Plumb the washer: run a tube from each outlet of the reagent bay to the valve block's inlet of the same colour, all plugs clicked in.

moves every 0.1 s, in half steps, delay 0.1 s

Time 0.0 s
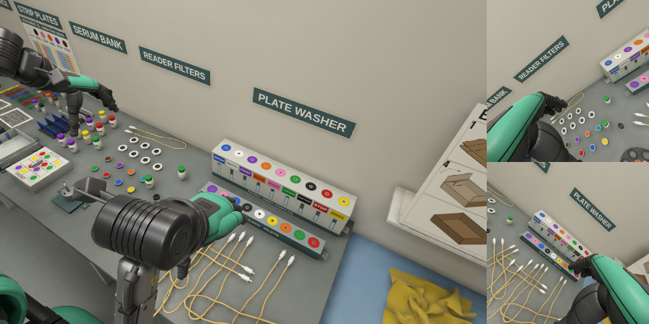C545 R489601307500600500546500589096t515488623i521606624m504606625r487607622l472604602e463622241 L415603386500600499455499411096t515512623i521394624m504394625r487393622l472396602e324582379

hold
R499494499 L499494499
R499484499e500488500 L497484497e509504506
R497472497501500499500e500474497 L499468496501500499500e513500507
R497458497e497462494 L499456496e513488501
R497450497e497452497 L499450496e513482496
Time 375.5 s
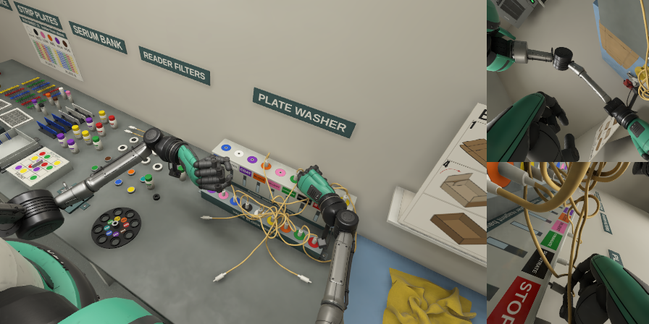C545 R565648389542526587411492545000t517538606i519552608m506545563r490543556l478542551e530625264 L500618361600491504496500600006t517468606i518438608m506456574r490460566l479461559e384643343

R500506497t501505497i501495497m500500501r500499501l500500501
R499508496500500500500t501505498m500500503r500499503l501499503
R499508493m500499504r500499503l501499503
R497508489t502506497i501494496m500499504r500499503l501499503
R497508489t502507496i501493496
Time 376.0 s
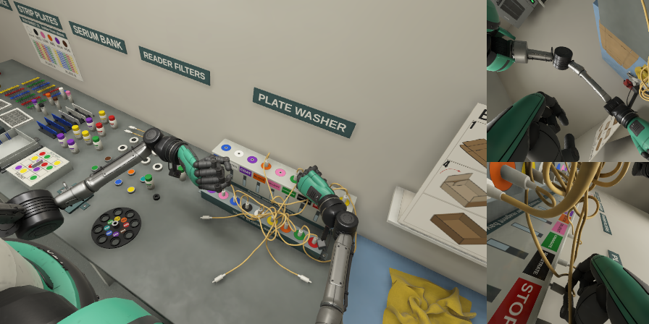C545 R564648388542526587411492545000t516538607i519553609m506544567r490542559l479541554e529625262 L500619361600491504496500600006t517468606i518438608m506456574r490460566l479461559e384643343

R497510492t502508496 L500500500
R500514494i502492495
R500514497t503509495
Ri502490494
Rt502510494i500489493
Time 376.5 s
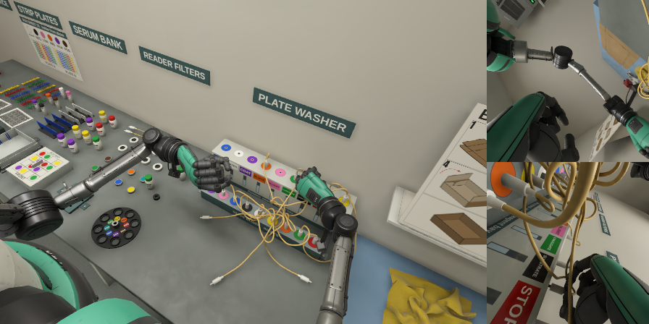C545 R564648387542525587411492545000t517538607i521554609m506544568r490541560l479540555e529626261 L499618361600491504496500600006t517468606i518438608m506456574r490460566l479461559e384643343

hold
Rt503511494i502489493m500500499
R501512499t504512493i503488492r500500499l500500499
R501518499
R504522499t504513492i503487491
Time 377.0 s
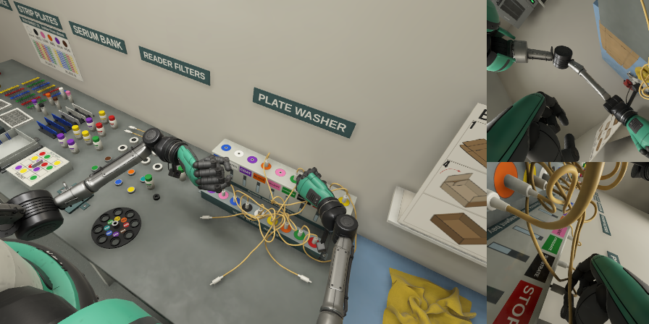C545 R564649387542525587411492545000t515538607i519553609m506544567r490541560l478540554e529626261 L499619361600491504496500600006t517468606i518438608m506456574r490460566l479461559e384643343

R506526497
R507532499t504514491i503486490m500501499r500501499
R506534500
R504536499t504515491i503485490m500501499l501501499
Rt504516490i503484489m500500499r500500499
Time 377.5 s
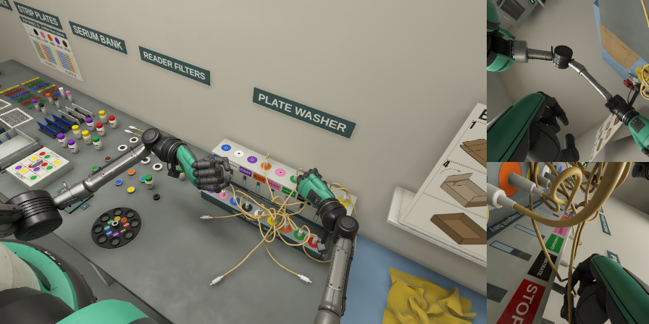C545 R565649387542524588411491545000t515539607i519553609m507544566r490542559l478540554e528626263 L499618361600491504496500600006t517468606i518438608m506456574r490460566l479461559e384643343

R504536496
Rt505517489i504483488m500500499r500500499l500500499
Ri504482487m500500499
R503538497t505518488m500500499r500501499
R503542497i505481486m500500499
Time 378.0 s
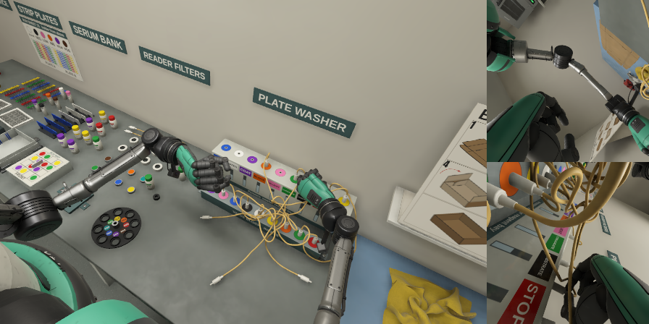C545 R565649387542524588411491545000t515539607i519554609m507545565r490542558l478541552e528626263 L499618361600491504496500600006t517468606i518438608m506456574r490460566l479461559e384643343

R503544497
R503544497t505519487i505480485m500500499r500500499l500501499
hold
hold
R500548497
R500552497
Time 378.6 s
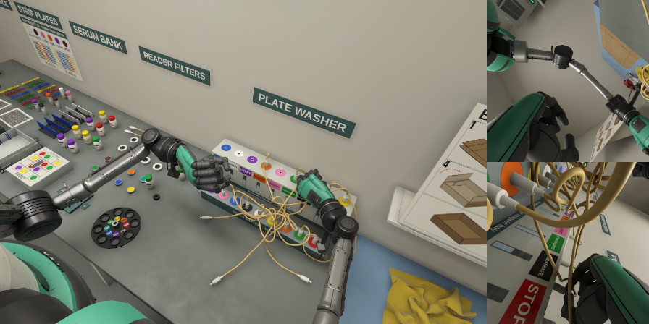C545 R565650387542524588411491545000t515540607i519554609m507544563r490543557l478542551e528626263 L499618360599491504496500600006t517468606i518438608m506456574r490460566l479461559e384643343

R501550499
hold
hold
hold
R500528500
R496512501
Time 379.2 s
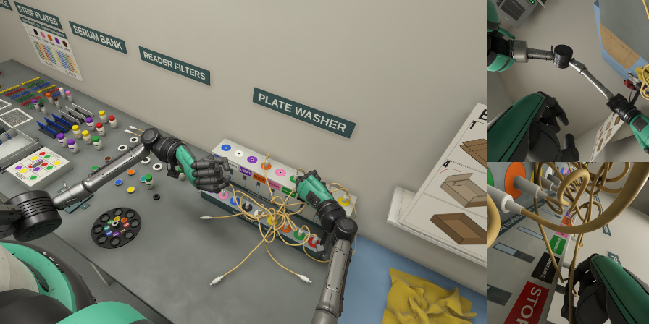C545 R564651387542524588411491545000t515540607i519554609m507544563r490543556l478542551e528627263 L499618360599491504496500600006t517468606i518438608m506456574r490460566l479461559e384643343

R493500504
R493492504
R493490504
hold
hold
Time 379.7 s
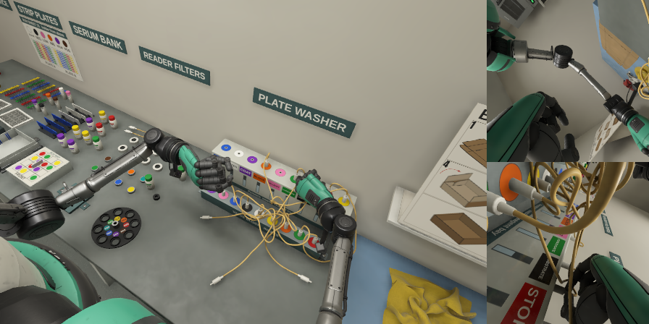C545 R564650387542526587411492545000t516539607i519553609m507544563r490543556l478542551e529626261 L500619361600491504496500600006t517468606i518438608m506456574r490460566l479461559e384643343

hold
R496492501m500501499
R494492500t504514490i503487489m500500502r500499501l501499501
R493492499t503502496i501499495m500499507r500498504l501499503
R493492499t502494499i499508498m500500507r500498508l501498507
R494494497t501493500i499510500m500498506
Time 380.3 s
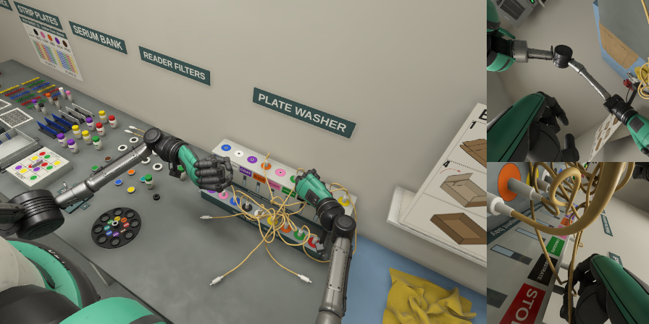C545 R563650387542526587411492545000t517538607i519553608m507544566r490542558l479541552e529626261 L500619361600491504496500600006t517468606i518438608m506456574r490460566l479461559e384643343

R494498494t500493501i498510502m500498504l500499504
R496498490496500493500t500497501i499507501m500499504r500500502l500500502
R493490484493500487500i500502500m499501503r500500502
R487472476496500490500t500501500i500499500l500500501
R481454465499500496500
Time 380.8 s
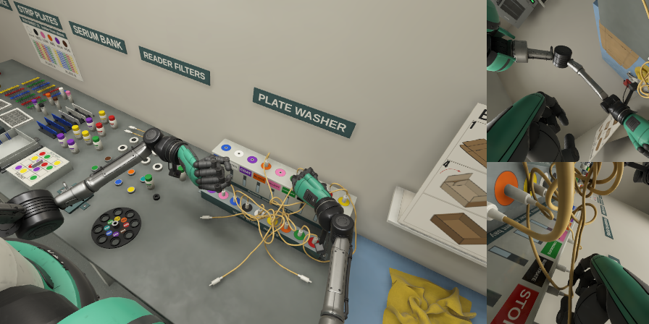C545 R561648384543526586411498545007t518531607i518565608m506543574r490540566l479540559e532624255 L500619361600491504496500600006t517468606i518438608m506456574r490460566l479461559e384643343

R476442451496500501500i500498500
R466444438489500506500e536434423
R453456420479498510500e539408412
R445474405469496514500e531398412
R450496403458490520500e518412433
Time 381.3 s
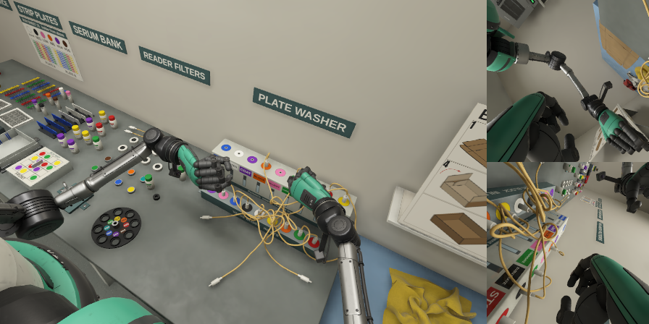C545 R554635371543534584411500546006t518532607i518563608m506543574r490540566l479539560e539611239 L500618361600491504496500600006t517468606i518438608m506456574r490460566l479461559e384643343

R463514412446482523500
R484538431435468523500
R504558448427458523500
R513566459418454520500
R514570460417450513500
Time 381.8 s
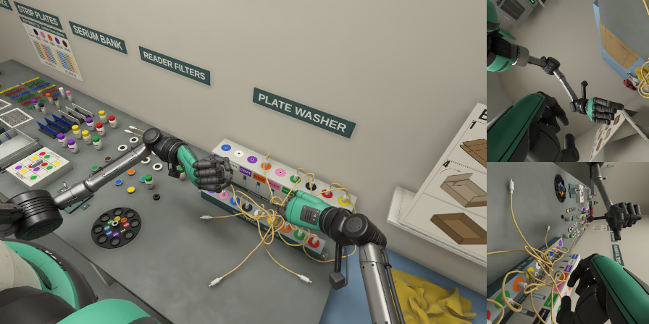C545 R546643349518577561404501527006t518532607i518563608m506543574r490540566l479539560e542600236 L499618361600491504496500600006t517468606i518438608m506456574r490460566l479461559e384643343

R513568462421446503500
R508564463434438496500
R506558466453426493500
R503558469472414492500e475498591
R503558472484408490500
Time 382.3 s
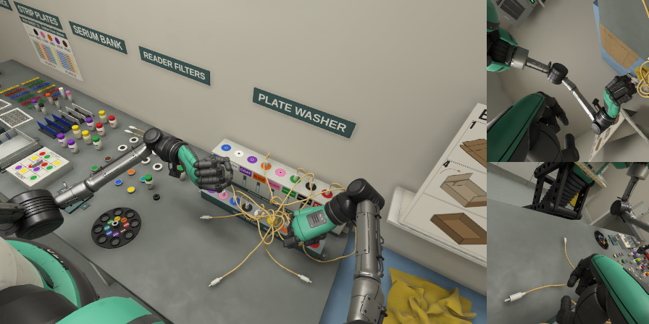C545 R548662336499600508403501475006t518532607i518563608m506543574r490540566l479539560e539605268 L500619361600491504496500600006t517468606i518438608m506456574r490460566l479461559e384643343

R504558476489408492500
R501564482486418486500
R497566489484430479500e479508535
R496554496486450480500e483502531
R497536500489468483500e486502526
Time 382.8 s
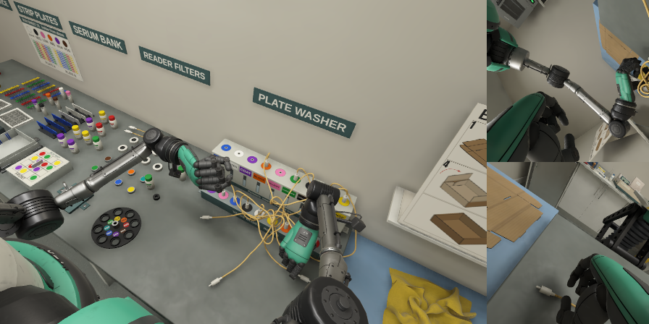C545 R549679330512599495450501413006t518532607i518563608m506543574r490540566l479539560e533607282 L500619361600491504496500600006t517468606i518438608m506456574r490460566l479461559e384643343

R497520500e492504514
R499506501
R500500500500500500500
Rt500500499
R499500499
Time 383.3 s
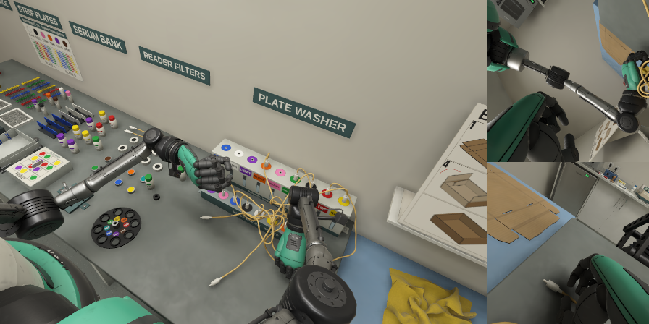C545 R549683330518598492459501409006t518532607i518563608m506543574r490540566l479539560e532607284 L500619361600491504496500600006t517468606i518438608m506456574r490460566l479461559e384643343

R500504497499502499500
R503508494499506499500
R504510490499508499500
R504510490500508500500
R503514494
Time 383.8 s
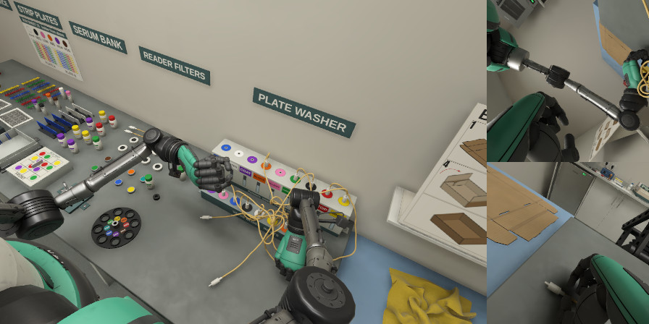C545 R550685328519598491455500411006t518532606i518563608m506543574r490540566l479539560e531608283 L500619361600491504496500600006t517468606i518438608m506456574r490460566l479461559e384643343

R501516499t500500501
R500514500
R500510500
R500506500
hold
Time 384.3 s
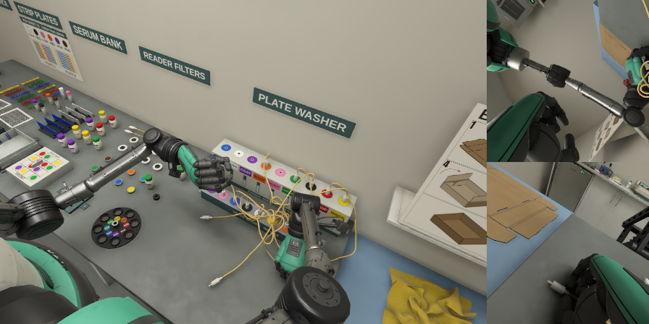C545 R550688328519598491454500411006t518532606i518563608m506543574r490540566l479539560e530609284 L499619361600491504496500600006t517468606i518438608m506456574r490460566l479461559e384643343

hold
Ri500499500
Rt499502500i500497500
Rt500504500i501495500
hold
Rt500503500i500495500
Ri500495500
R500500500t500502500i500495500
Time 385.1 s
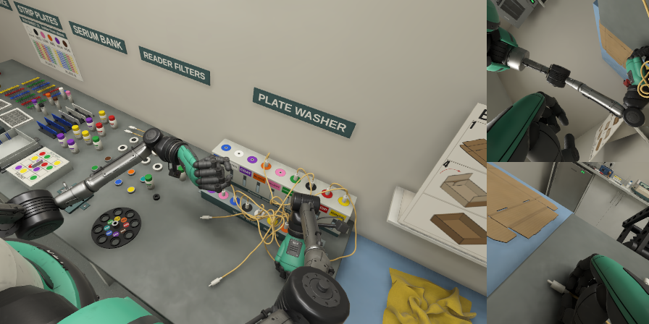C545 R550688328519598491454500411000t518536606i519558608m506543575r490540566l479539560e530609284 L499619361600491504496500600006t517468606i518438608m506456574r490460566l479461559e384643343

Ri501495500
R500502500t500498500i500499500
Rt500502499i500497499m500500499r500500499l500500499
Rt500505498i501495497m501500497r500500497l500500497
Rt500506497i501494497l501500497
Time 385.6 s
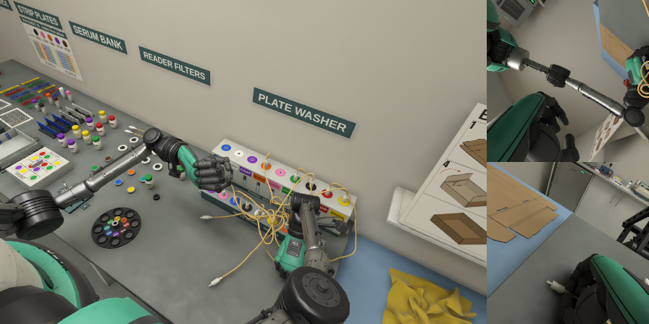C545 R550688328519598491454500411000t518536606i519554608m506543574r490540566l479539559e530609284 L499619361600491504496500600006t517468606i518438608m506456574r490460566l479461559e384643343

R500500500m500500497r500500497
Rm500500497r500500497l501501498
R500502500t500506498m500500497l500500498
Rt500505498m500500497r500500497l500500498
Rt501504498i501496498m500500497r500500497l500500498
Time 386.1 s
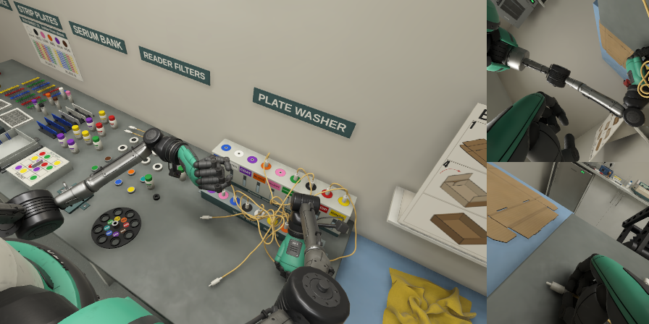C545 R550688328519598491454500411000t518537606i519553607m507543568r490540561l479540555e530610284 L499619361600491504496500600006t517468606i518438608m506456574r490460566l479461559e384643343

Rt501505498i501495498m500500497l500501498
Rm500500497r500501497l500501498
Ri501494497m500500497l500501498
R500500497t500508496i501493496m500501498 L499500501
R497496494500500503500t501514493i502487492r499502500 L490500507
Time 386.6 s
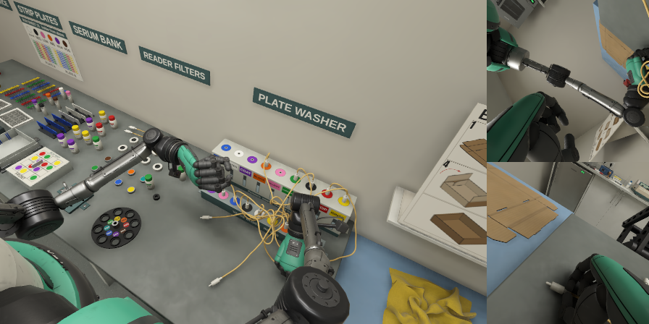C545 R550688328519598491454500411000t518537606i519553607m507544564r491541557l479541552e530610284 L499619361600491504496500600006t517468606i518438608m506456574r490460566l479461559e384643343

R493488487501500504500t502518489i504484488r499502500 L477500514
R483474477506500508500t502514492i503487491r499501499 L453500527
R470462468507502513500t501510495i502491495m500501499r500501498l500501499 L432500540
R449450463509506517500 L413500551e445492510
R431442465510510521500t502512493i503488493 L400500561e438488512
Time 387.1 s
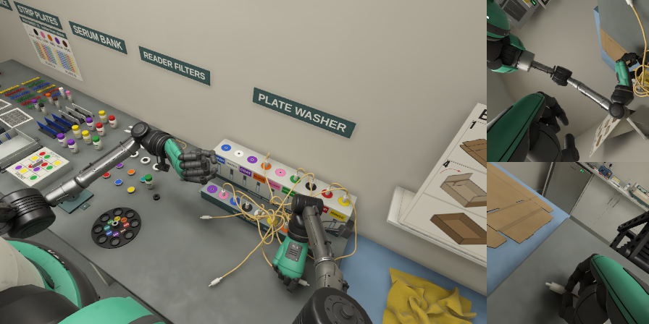C545 R543681322510599496452501412000t518538606i519552608m507545563r490543556l478542551e537607272 L486619369600491504496500600006t517468606i518438608m506456574r490460566l479461559e375643344

R412436469510512521500t502514492i503486491 L391500567e439486510
R401432472510514521500t502516490i503485489 L391500570e445486510
R395430472511516523500t503518489i504483488 L393500568e449484511
R395430472511518523500t503519488i504483487 L396500565e455482511
R395430472513518521500 L405500558e462480510
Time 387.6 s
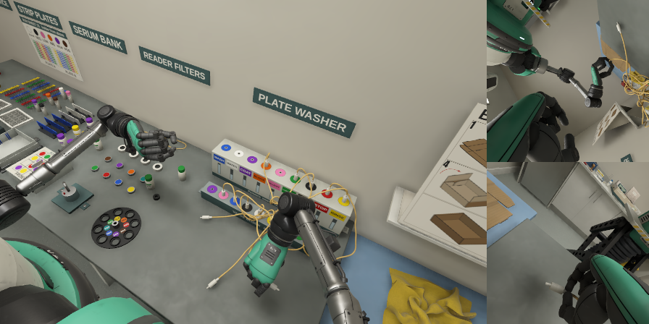C545 R520665316494600506443501418000t518538606i519552608m507545563r490543556l478542550e542603257 L460619385600491504496500600006t517468606i518438608m506456574r490460566l479461559e363640346

R395430472513516521500 L421502548e470482510
R398432475514516520500 L444502534
R404436483516520521500 L465502521
R426442509517526523500 L484500510
R452450540521534524500
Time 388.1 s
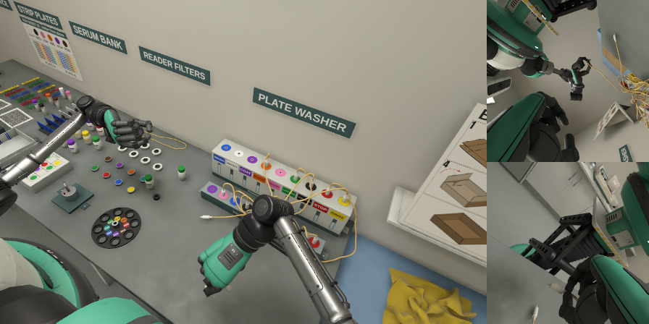C545 R493647312479595524428502430000t518539606i519552608m507545562r490543556l478542550e544598243 L444619394600491504496500600006t517468606i518438608m506456574r490460566l479461559e356636348

R482460575527544524500e500490486 L501498501
R503468602531552523500e501490490
R517472616534556520500
R520474619535558515500
R520472619537558511500
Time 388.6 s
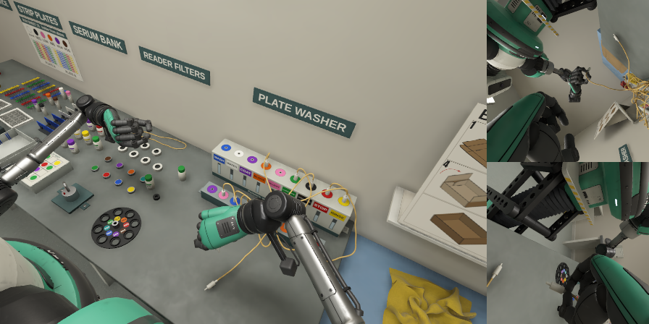C545 R492638335480582554407501464000t518539606i519552608m507545562r490543556l478542550e544597241 L444619395600491504496500600006t517468606i518438608m506456574r490460566l479461559e356636348

R520472619540558508500
R522474620540558503500
R519476617540558500500
R516476603534550497500e500502542
R513478586530542496500
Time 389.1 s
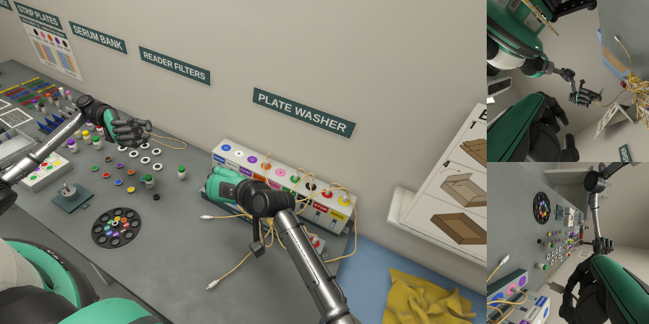C545 R499631366512559580401501514000t518539606i519552608m507545562r490543556l478542550e543601246 L444619394600491504496500600006t517468606i518438608m506456574r490460566l479461559e356636348

R512480579527538493500
R509488582525538491500
R509492588523542491500
R510502595521546493500
R510520606516550493500
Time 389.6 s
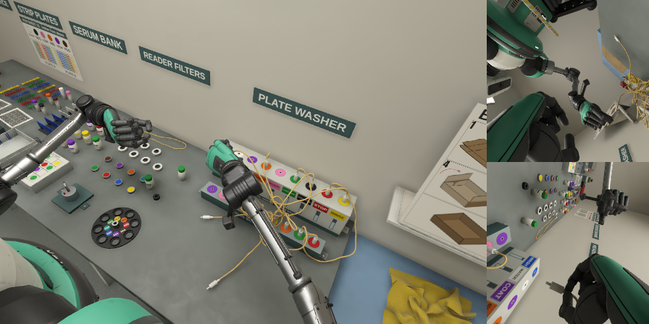C545 R503627388544540580412501548000t518539606i519552608m507545562r490543555l478542550e538610261 L444619394600491504496500600006t517468606i518438608m506456574r490460566l479461559e356635348

R510538615511552494500e397586606
R509550613508550494500e389564606
R509552602506542494500
R514544582506528494500
R520534559506516491500
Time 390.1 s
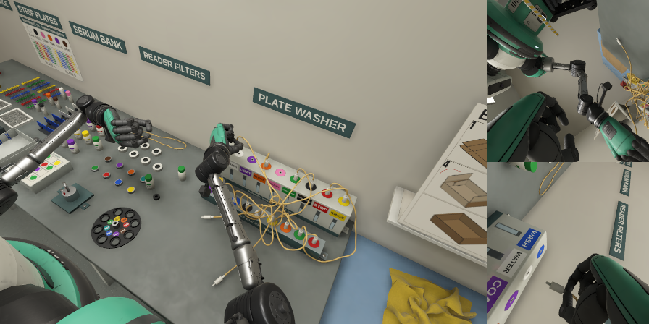C545 R507638414574532559438500578000t518539606i519552608m507545562r490543555l478542550e514629286 L444619395600491504496500600006t517468606i518438608m506456574r490460566l479461559e356636348

R520524537504508493500
R513514518
R504506507501500499500t502516490i503485489
Rt501512494i502489493m500500499
Rt501509496i502491495
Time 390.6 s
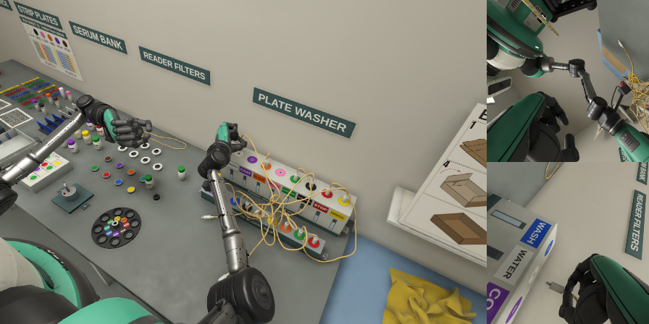C545 R510642421578528556442500581000t518539606i519552608m507545562r490543555l478542550e506629293 L444619394600491504496500600006t517468606i518438608m506456574r490460566l479461559e356636348

R500500500
Rt501509495
Rm500500501
hold
hold
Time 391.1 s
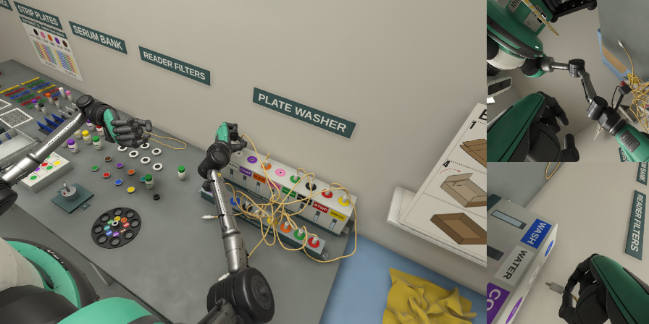C545 R510642421578528556442500581000t518538607i519552608m507545562r490543555l478542550e506629293 L444619394600491504496500600006t517468606i518438608m506456574r490460566l479461559e356636348

R499508501507500496500
R496520501517500491500
R493526499516500493500t501511494i502490493
R496522499507500496500
R497514500t501510495i502491494
